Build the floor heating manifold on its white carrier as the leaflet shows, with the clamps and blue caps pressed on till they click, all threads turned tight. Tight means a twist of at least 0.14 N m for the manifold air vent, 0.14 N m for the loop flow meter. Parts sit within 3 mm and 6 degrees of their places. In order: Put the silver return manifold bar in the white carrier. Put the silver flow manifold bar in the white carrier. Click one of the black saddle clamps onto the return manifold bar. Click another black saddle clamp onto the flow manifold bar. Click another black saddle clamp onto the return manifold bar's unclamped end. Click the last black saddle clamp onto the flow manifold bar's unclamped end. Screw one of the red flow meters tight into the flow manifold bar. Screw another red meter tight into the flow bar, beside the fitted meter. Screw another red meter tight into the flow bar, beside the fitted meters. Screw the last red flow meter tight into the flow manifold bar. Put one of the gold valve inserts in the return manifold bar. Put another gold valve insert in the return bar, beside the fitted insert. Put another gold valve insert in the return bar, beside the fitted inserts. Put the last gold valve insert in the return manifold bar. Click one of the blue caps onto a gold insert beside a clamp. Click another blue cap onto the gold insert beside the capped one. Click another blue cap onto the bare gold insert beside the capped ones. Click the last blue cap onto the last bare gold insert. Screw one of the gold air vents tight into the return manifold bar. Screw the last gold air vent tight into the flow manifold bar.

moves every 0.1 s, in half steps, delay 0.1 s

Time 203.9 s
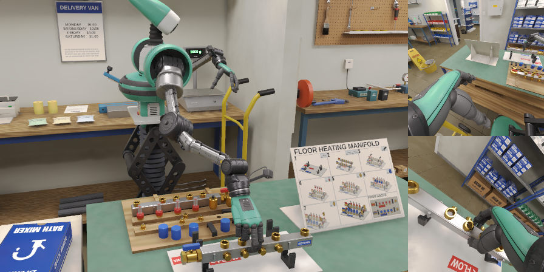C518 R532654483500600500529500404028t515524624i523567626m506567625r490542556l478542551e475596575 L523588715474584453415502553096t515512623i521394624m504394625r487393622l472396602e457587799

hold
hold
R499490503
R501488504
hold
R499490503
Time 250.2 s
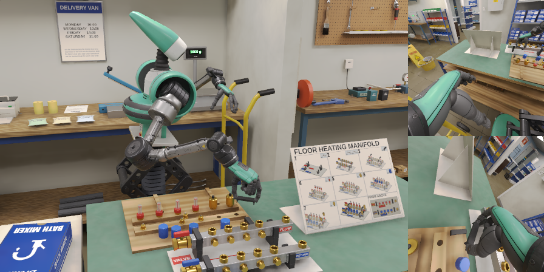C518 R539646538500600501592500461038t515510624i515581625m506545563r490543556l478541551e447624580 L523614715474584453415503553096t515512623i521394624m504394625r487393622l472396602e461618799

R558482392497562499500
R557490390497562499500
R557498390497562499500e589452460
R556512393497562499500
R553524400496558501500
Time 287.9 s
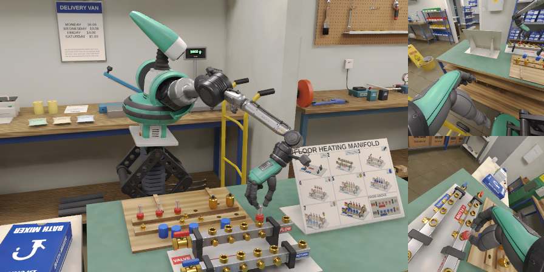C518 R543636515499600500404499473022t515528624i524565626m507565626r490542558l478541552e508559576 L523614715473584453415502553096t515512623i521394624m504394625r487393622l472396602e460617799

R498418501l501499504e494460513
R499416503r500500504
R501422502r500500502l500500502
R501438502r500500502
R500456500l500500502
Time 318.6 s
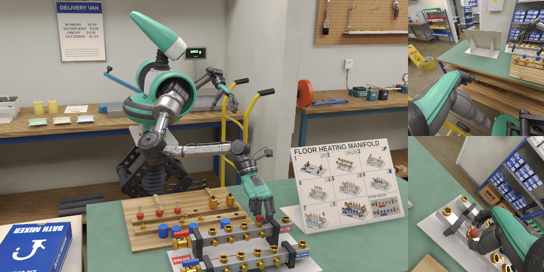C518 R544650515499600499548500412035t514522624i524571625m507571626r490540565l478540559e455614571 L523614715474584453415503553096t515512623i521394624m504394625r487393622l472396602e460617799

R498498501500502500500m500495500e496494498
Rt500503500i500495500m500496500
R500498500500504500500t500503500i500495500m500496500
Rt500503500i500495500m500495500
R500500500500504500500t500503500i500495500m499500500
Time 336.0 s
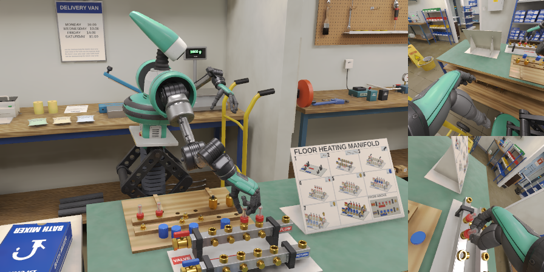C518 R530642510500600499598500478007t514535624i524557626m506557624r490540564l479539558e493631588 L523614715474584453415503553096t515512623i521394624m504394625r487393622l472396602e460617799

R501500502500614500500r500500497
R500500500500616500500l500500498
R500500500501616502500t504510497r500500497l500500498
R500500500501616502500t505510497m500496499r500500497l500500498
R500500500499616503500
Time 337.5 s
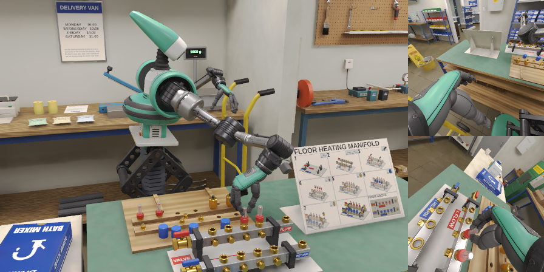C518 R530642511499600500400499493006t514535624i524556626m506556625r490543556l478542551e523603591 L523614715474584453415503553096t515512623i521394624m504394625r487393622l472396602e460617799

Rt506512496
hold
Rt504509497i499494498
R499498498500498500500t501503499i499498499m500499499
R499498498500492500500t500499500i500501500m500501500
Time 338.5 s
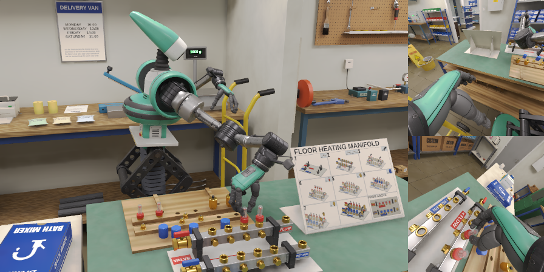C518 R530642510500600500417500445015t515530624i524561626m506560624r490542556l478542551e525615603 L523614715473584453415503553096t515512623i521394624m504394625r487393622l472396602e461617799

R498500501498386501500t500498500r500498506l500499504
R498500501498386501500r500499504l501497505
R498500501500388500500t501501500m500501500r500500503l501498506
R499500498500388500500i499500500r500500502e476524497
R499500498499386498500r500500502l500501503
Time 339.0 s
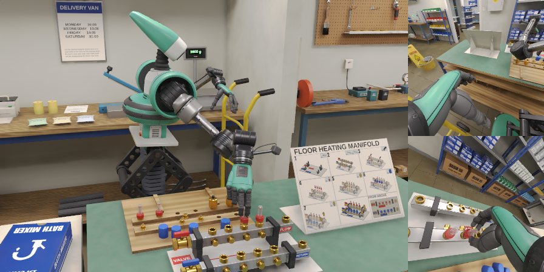C518 R530642511499600500503500400021t515528624i524565626m506565625r490540562l479539558e521626612 L523614715473584453415503553096t515512623i521394624m504394625r487393622l472396602e460617799

R499500498499386498500r500500502l500500502
R499500498501386497500r500500502
R502500499502384499500r500500502
R502498499502388499500r500500502
R500500500502410499500
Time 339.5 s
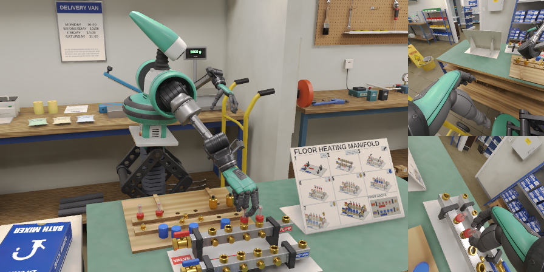C518 R530642510498600498587501450021t515529624i523565626m506565625r490540565l478539559e512625597 L523614715474584453415503553096t515512623i521394624m504394625r487393622l472396602e460617799

R500498500502438496500
R501498502503466498500
R501498502502486499500
hold
hold
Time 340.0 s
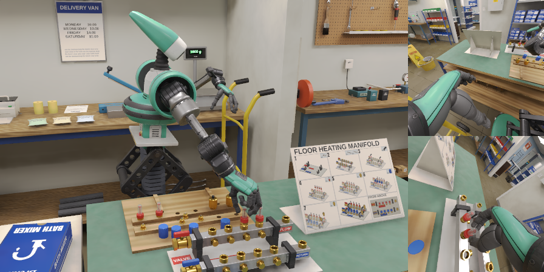C518 R530642510500600499598500478021t515529624i523565626m506565625r490540566l478539559e508622590 L523614715474584453415503553096t515512623i521394624m504394625r487393622l472396602e460617799

R498500501502502499500t500503500i500496500m500497500
R499500503502504499500t500505500i500494500m500495500
Ri500493499m500495500
R501500502500504500500t500504500i500493499m500495500
R500500500500510500500t500504500i500494500m500495500
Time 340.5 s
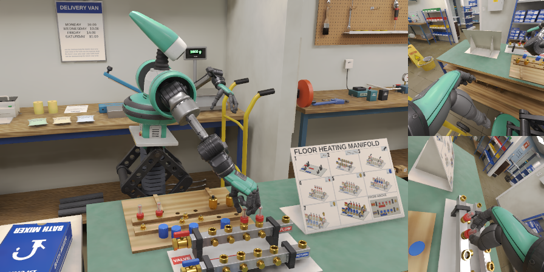C518 R530642511500600499597500476012t515533624i523559626m506560625r490540566l478539559e509623590 L523614715474584453415503553096t515512623i521394624m504394625r487393622l472396602e460617799

R498498501500520500500t500504500i500499500m500495500
R498500501500538500500t500503499i500499499m500499499
R498500501500558500500t501507498i499496498m500497498r500500498l500501498
R500500500501582502500t501509497i499494498m500496497r500500497l501500497
R500500500501600502500t502509497m499494497l501501497e539514570
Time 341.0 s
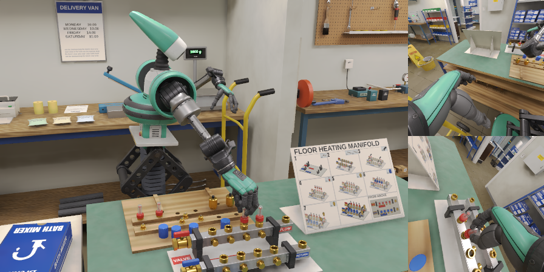C518 R530642511500600500578500438008t514535624i524557625m507559626r490540564l479539558e513626599 L523614715474584453415503553096t515512623i521394624m504394625r487393622l472396602e460617799

R498500501498608501500t502509497r500500497l501501497
R498498501498610501500r500500497
R500498500499610503500i498494498m500495498l500500498
R500500500501610502500r500500497l500500498
R500500500501610502500
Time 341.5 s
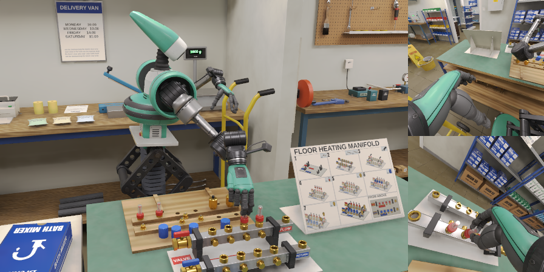C518 R530642511500600500492500400006t515536624i524557626m506557625r490540560l479540554e522625613 L523614715474584453415503553096t515512623i521394624m504394625r487393622l472396602e460617799

R498498501499610503500t503509497m500496498r500501497l500501498
R497498499499612503500
R497498499498612501500
R497498499500612500500t502509497r499501499l500501499
R497498499500606500500
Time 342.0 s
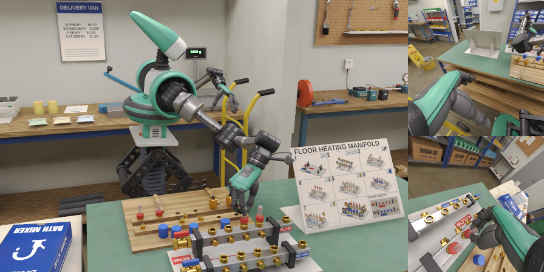C518 R530642511500600500412500453007t515536624i524557626m506557625r490541557l478541552e526613603 L523614715474584453415503553096t515512623i521394624m504394625r487393622l472396602e460617799

R497498499501586502500
R497498499500560500500m500497499r500501499l500500499
R497498502502532499500
hold
R498498501
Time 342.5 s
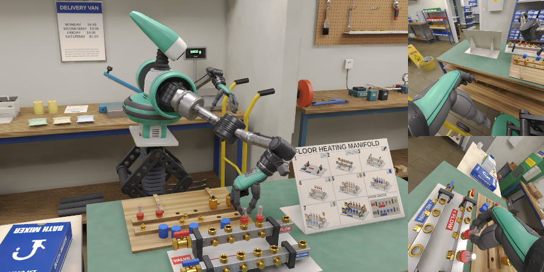C518 R530642511499600500400499498007t515535624i524557625m506556625r490542556l478542551e523601590 L523614715473584453415502553096t515512623i521394624m504394625r487393622l472396602e460617799

hold
hold
R498498501499498498500t502508497i499496498m500499499r500501500
R498496501499492498500t501503500i500499500m500499500
R498496501499472498500t500499500i500501500m500501500r500499500
R498498501499450498500t500499500i500501500r500499500
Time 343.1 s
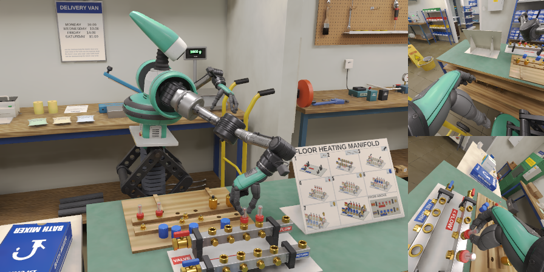C518 R530642511499600500400499494008t515533624i524557626m506556625r490543556l478542551e524604593 L523614715473584453415502553096t515512623i521394624m504394625r487393622l472396602e460617799

R499500503500420500500t500499500i500502500m500503500
R501500502500398500500t500498500i500502500m500503500
R501500502500386500500t500496500i500506500m500506500r500500501l500499501
R498500501500384500500t500497500i499506500m500506501r500498503
R497500499498384501500r500499506l500499504
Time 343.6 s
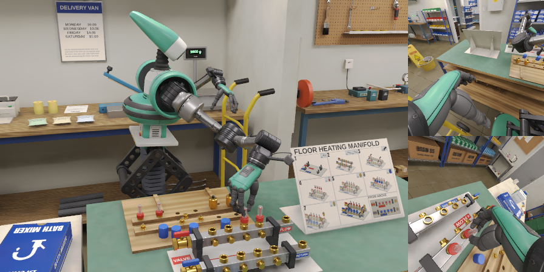C518 R530642511500600501436500423017t515530624i524562626m506561625r490542557l478541551e525620611 L523614715473584453415503553096t515512623i521394624m504394625r487393622l472396602e460617799

R497500499497384499500i500501500l501499503
R497500499499384498500r500500503l501499506
R499500498499384498500r500500502e473518474
R499498498499384498500r500500502l501499504
R499498498501384497500r500500502l500500502
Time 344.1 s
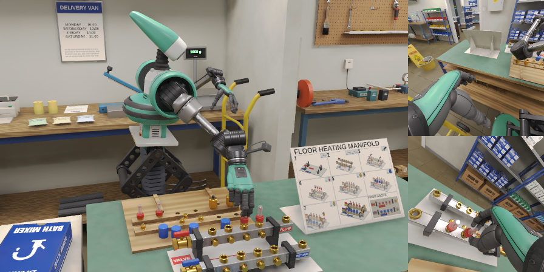C518 R530642511499600500533500406021t515529624i524565626m506564626r490540563l479539558e520626609 L523614715473584453415503553096t515512623i521394624m504394625r487393622l472396602e460617799

R501498497501384497500r500500502
R501498497501388497500r500500502
R499498498501410497500
R500498500502436496500
R501498502502466496500
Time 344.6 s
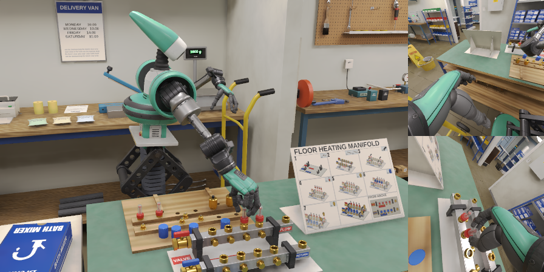C518 R529642510499600499595501469021t515529624i524565626m506564626r490540566l478539559e510622591 L523614715474584453415503553096t515512623i521394624m504394625r487393622l472396602e460617799

R500498500501486497500
R500500500
hold
hold
R500500500500502500500t500505500i500494500m500494500
hold
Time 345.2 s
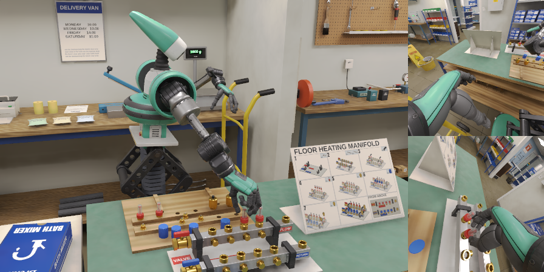C518 R530642511500600499598500479021t515529624i524564626m506564626r490540566l478539559e510621590 L523614715474584453415503553096t515512623i521394624m504394625r487393622l472396602e460617799

R501500502501504502500t500505500i500494500m500494500
R500500500501506502500t500505500i500494500m500494500
R500500500500510500500t500505500i500494500m500499500
R500498500500518500500t500501499i499498499m500498499
R498500501500538500500t500505498i499497498m500496498r500500499
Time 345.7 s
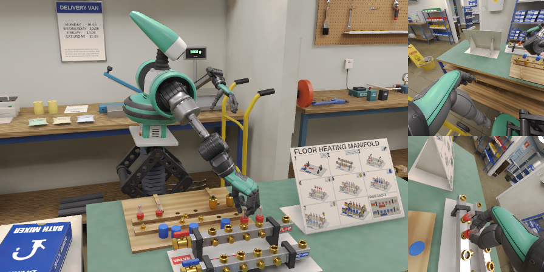C518 R530642511500600499597500475008t515534625i525557626m506558627r490540566l478539559e510622591 L523614715474584453415503553096t515512623i521394624m504394625r487393622l472396602e460617799

R498500501500560500500t501510497i498495498m500494497r500500497l501500497
R500500500500582500500t501508498i499496499e537516562
R500500500500598500500i499495498r500500497
R498498501498606501500t502509497r500500497l501500498
R498500501499608503500t503510497i499495498m500494497l501500498
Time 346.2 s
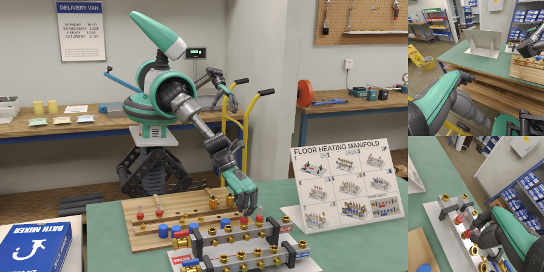C518 R530642511500600500559500419007t514535624i524557626m506558626r490540562l479539557e519626607 L523614715474584453415503553096t515512623i521394624m504394625r487393622l472396602e460617799

R500498500499608503500i498494498r500500497l500500498
R500498500499608503500r500500497l500500498
R500498500498608501500l500500498
R498498501498608501500r500501498l500501498
R498498501501610502500
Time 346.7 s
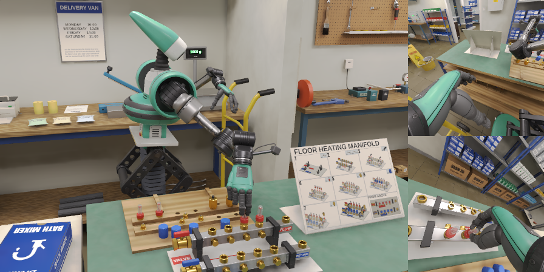C518 R530642511500600500467500406007t515536624i524557626m506557625r490540559l479540553e525621613 L523614715474584453415503553096t515512623i521394624m504394625r487393622l472396602e460617799

R497498499501610502500
R499498498500608500500r499501499l500501499
R497498499498604501500
R498498501500586500500
R498498501500560500500r500501499l500501499
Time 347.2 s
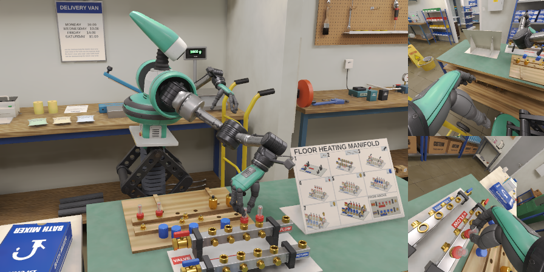C518 R530642511499600499404499472007t515535624i524557625m506557625r490542557l478541552e526606597 L523614715474584453415503553096t515512623i521394624m504394625r487393622l472396602e460617799

R498498501502532499500
hold
hold
R498498501
Rt501508497i499496498m500496498
R498498501500498500500t500503499i500499499m500499499
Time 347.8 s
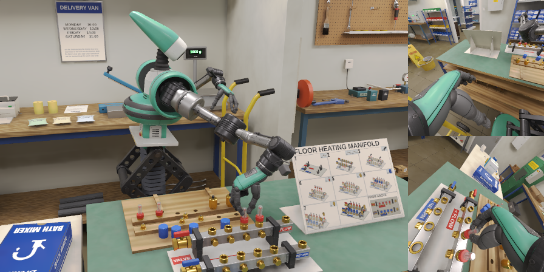C518 R530642511499600500400499492007t515535624i524557625m506557625r490542556l478542551e524602592 L523614715473584453415502553096t515512623i521394624m504394625r487393622l472396602e460617799

R498496501500492500500t500499500i500501500m500501500
R498496501499472498500t500499500i500502500m500502500
R500498500499450498500t500499500i500502500m500502500
R501500502500422500500t500499500i500503500m500503500
R501500502500400500500t500495500i500506500m500506500r500499501l500499501
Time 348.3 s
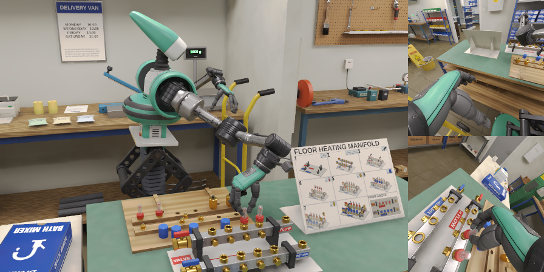C518 R530642511500600500405500468012t515532625i524559625m506559625r490542556l478542551e526607597 L523614715474584453415503553096t515512623i521394624m504394625r487393622l472396602e460617799

R498500501500388500500t500496500r500497503
R498500501500388500500r500499506l500499504
R497500499500388500500r500499505l501497504
R497500499497388499500m500501500l501498506
R497500499497386499500r500500502
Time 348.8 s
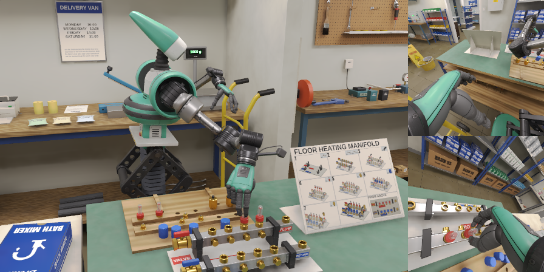C518 R530642511499600501485500401021t515528624i524565625m506564625r490540562l478539556e525622614 L523614715473584453415503553096t515512623i521394624m504394625r487393622l472396602e460617799

R499500498499386498500r500500502
R499498498501386497500r500500502l500500502
R499500498501388497500r500500502
R499500498501386497500r500500502
R502500499502390499500
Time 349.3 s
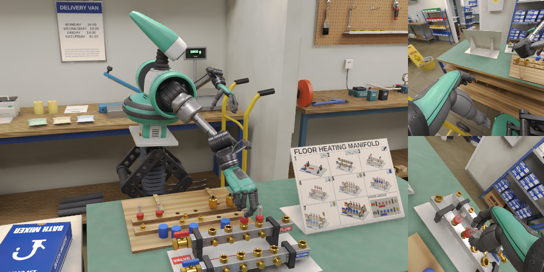C518 R530642511499600499569500427022t515528624i524565625m506565625r490540565l478539559e520624606 L523614715474584453415503553096t515512623i521394624m504394625r487393622l472396602e460617799

R500498500501412497500
R500498500502438496500
R500498500503466498500
R500498500502486499500
hold
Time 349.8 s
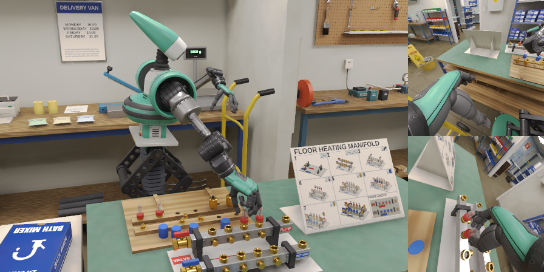C518 R530642510500600499598500479022t515528624i524565625m506565625r490540566l478539560e512620590 L523614715474584453415503553096t515512623i521394624m504394625r487393622l472396602e460617799

R501500502
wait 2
R500498500500502500500t500503500i500498500m500498500
Rt500506500i500495500m500495500
R499500503500504500500
R498500501500504500500t500505500i500495500m500495500
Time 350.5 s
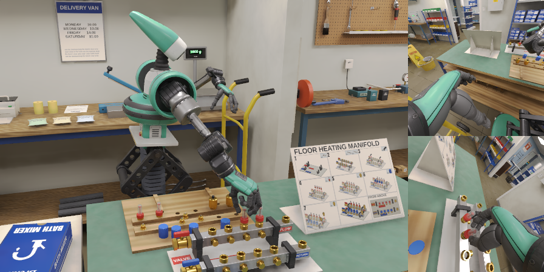C518 R530642510500600499598500478015t515532625i524562625m506562625r490540566l478539560e512620591 L523614715474584453415503553096t515512623i521394624m504394625r487393622l472396602e460617799

R500500500500510500500t500505500i500495500m500495500
R500498500500518500500t500505500i500495500m500495500
R500500500500538500500t500503499i499499499m500499499
R500500500500560500500t501507497i499498499m500498498r500500499l501500499
R498500501499584503500t502511496i498497498m499496497r500500497l501500497
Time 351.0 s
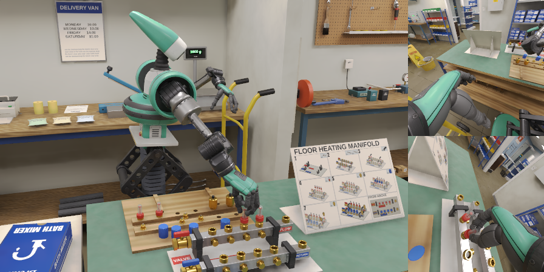C518 R530642511500600499591500458009t515535625i524558625m507559626r490540566l478539560e515622597 L523614715474584453415503553096t515512623i521394624m504394625r487393622l472396602e460617799

R501500502499600503500
R501500502498608501500t502510497i499495498m500495498r500500497l501500497
R500498500498610501500i499494498r500500497l501501497
R500498500500610500500
R500498500498612501500t503510497r500500497l500500498
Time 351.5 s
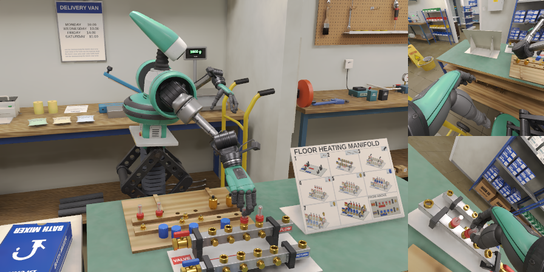C518 R530642511500600500522500403007t514536624i524558625m507558625r490540561l479539555e523624613 L523614715474584453415503553096t515512623i521394624m504394625r487393622l472396602e460617799

R500498500499612503500r500501497l500500498
R500498500499610503500
R500498500499610503500
R499498498498612501500r500501498l500501499
R499498498500612500500
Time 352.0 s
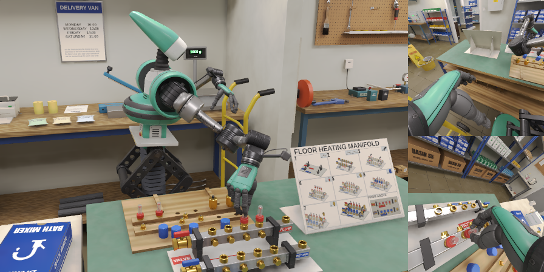C518 R530642511500600500431500428007t515536624i524558625m507558625r490541558l479540553e527615608 L523614715474584453415503553096t515512623i521394624m504394625r487393622l472396602e460617799

R497498499500608500500
R497498499500586500500r499501499l500501499
R496498501500560500500
R497498502502532499500
hold
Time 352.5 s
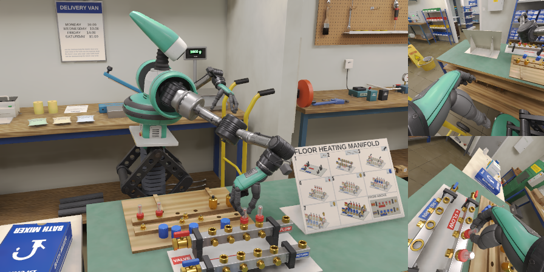C518 R530643511499600499400499495007t515535624i524557625m507557625r490542556l478541551e524601591 L523614715474584453415503553096t515512623i521394624m504394625r487393622l472396602e460617799

hold
hold
R498498501499498498500t501506498i499498499m500499499
R498498501499492498500t499500500i500499500m500499500
R498498501500472500500t500499500i500501500m500501500
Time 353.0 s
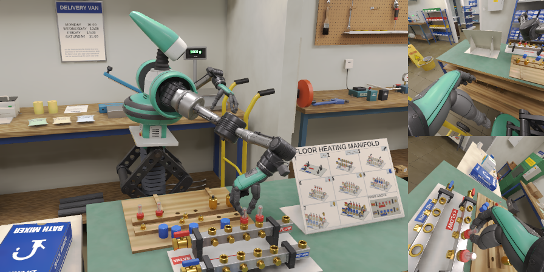C518 R530642511499600499400499495008t515534624i524558625m507558625r490542556l478541551e524601592 L523614715473584453415502553096t515512623i521394624m504394625r487393622l472396602e460617799

R498498501502450499500t500499500i500502500m500502500
R501498502502422499500t500499500i500503500m500503500
R500500500500402500500t500498500i500503500m500503500
R498500501498392501500t500496499i500504500m500505500r500500503l500499501
R498500501500390500500i500504500r500499504l501498505
